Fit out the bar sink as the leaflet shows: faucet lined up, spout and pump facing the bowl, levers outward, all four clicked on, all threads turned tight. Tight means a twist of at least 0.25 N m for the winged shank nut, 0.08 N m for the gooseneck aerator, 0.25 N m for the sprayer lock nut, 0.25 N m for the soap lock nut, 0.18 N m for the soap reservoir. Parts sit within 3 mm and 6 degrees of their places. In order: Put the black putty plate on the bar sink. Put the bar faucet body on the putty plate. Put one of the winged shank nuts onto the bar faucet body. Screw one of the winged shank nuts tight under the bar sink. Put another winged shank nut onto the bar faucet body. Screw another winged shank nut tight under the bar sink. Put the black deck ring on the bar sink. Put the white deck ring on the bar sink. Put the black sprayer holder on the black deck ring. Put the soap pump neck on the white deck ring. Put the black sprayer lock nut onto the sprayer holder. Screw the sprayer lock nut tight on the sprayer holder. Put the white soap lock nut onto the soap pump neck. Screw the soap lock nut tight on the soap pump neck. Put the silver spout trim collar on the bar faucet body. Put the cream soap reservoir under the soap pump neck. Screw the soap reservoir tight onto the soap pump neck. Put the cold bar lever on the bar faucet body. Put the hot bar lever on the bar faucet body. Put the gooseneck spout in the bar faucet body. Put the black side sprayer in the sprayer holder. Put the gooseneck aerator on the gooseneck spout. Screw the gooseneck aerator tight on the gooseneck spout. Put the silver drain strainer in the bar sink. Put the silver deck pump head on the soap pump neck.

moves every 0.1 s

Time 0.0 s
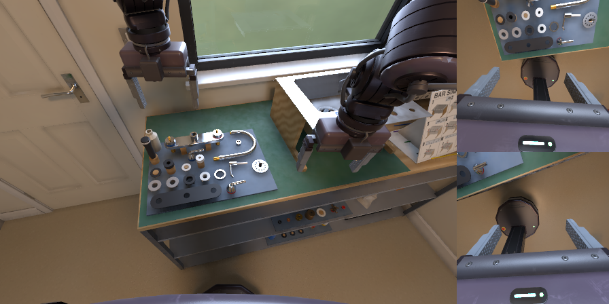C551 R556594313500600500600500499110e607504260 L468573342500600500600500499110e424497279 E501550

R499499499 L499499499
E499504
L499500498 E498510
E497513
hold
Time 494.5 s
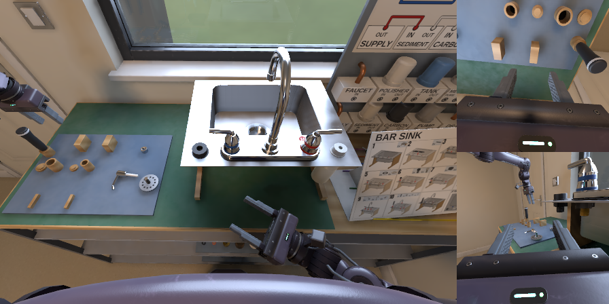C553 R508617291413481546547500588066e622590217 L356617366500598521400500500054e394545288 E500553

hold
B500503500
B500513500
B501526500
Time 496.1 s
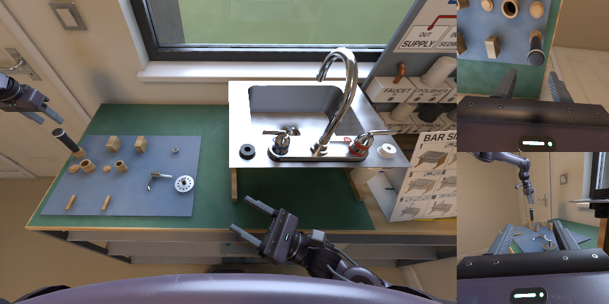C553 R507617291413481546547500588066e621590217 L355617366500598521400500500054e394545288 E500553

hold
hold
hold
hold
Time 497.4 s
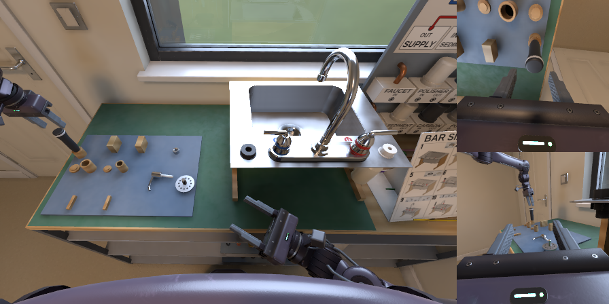C553 R508617291413481546547500588066e622590217 L355621365500598521400500500054e391546286 E500553

L502499498
L503499497
hold
L502498498
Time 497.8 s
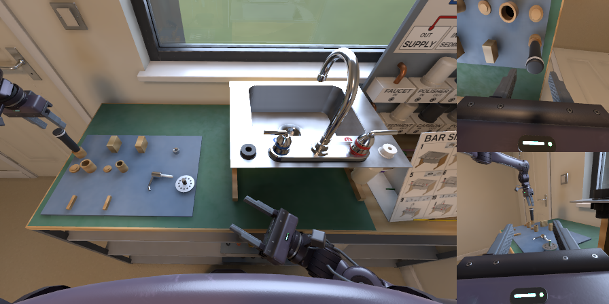C553 R508617291413481546547500588066e622590217 L356621365500598521400500500054e391546285 E500553

hold
hold
L501502500
L500507501501500501500
L500512501
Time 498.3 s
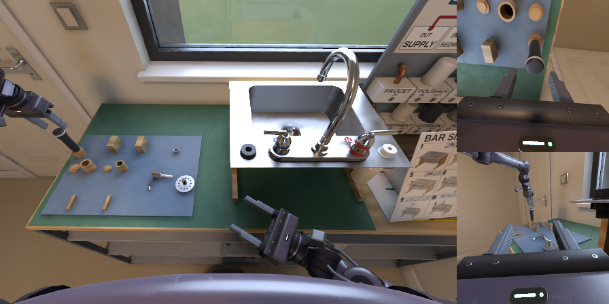C553 R508617291413481546547500588066e622590217 L355623366500598521400500500054e391547286 E500553

L500517501
L501520501
L501523500
L501523499
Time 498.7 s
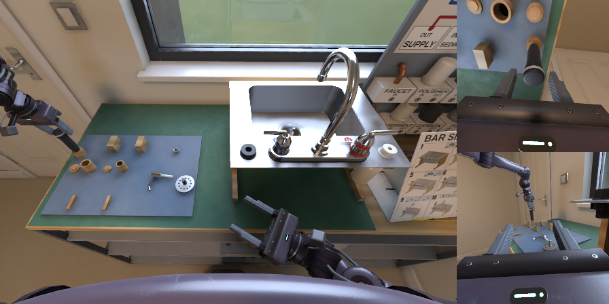C553 R508617291413481546547500588066e622590217 L355632367500598521400500500054e393552288 E500553

L501521498
L501517498
L501513498
L501509499
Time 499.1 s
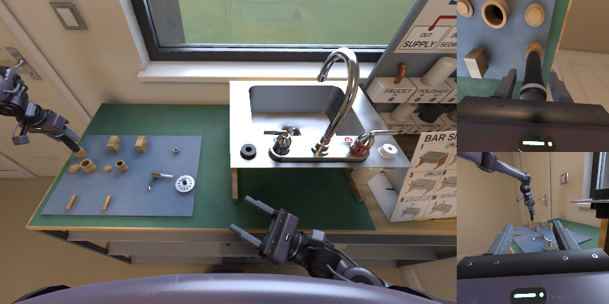C553 R508617291413481546547500588066e622590217 L355641367500598521400500500054e394556289 E500553

L502505499
hold
hold
L501498498500500500460
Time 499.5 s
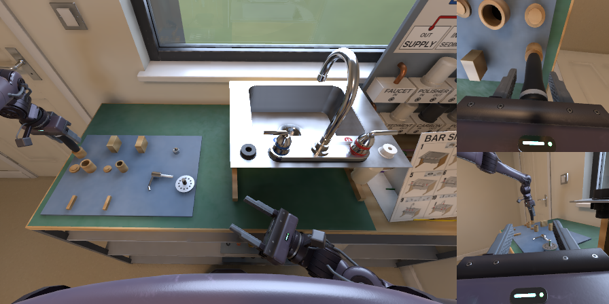C553 R508617291413481546547500588066e622590217 L355643367500598521400500500054e394557289 E500553

L501499498500500500460
L502499498500500500460
hold
L501498498501500500460
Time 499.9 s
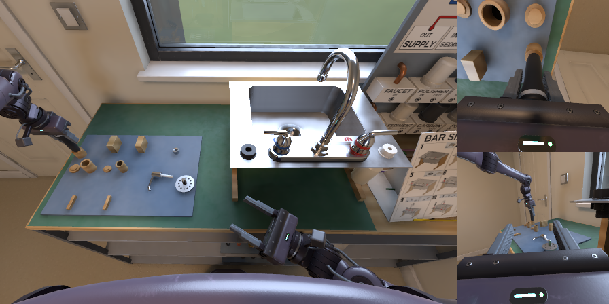C553 R508617291413481546547500588066e622590217 L355643367500598521400500500034e395557289 E500553

hold
hold
hold
hold
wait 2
